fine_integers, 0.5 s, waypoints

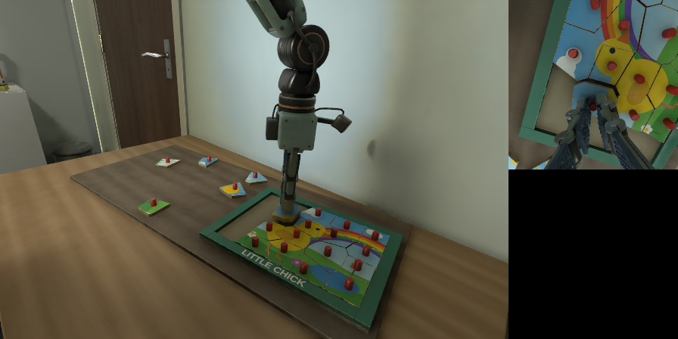R 568 -127 784, 1 0 -100, -73 -68 0, 10. Base. Camera 168 -403 1061, 67 62 -41, 69 -72 4
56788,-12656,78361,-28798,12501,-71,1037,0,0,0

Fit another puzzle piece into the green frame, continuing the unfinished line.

56697,-12659,77909,-28787,12510,-104,0,-9,-3,-1
